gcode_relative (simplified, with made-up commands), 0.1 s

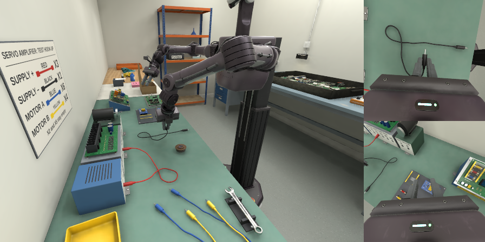R 554 -323 226, 55 39 -74, 58 -82 0, 32. L 499 76 79, 2 -39 -92, -100 -6 1, 12. Base. Camera 662 891 505, -27 -87 -43, -96 29 0

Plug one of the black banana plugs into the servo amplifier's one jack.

T2 G91 G1 X11.8 Y15.1 Z0.8 A0.4 B-0.1 C6.9 S0.0
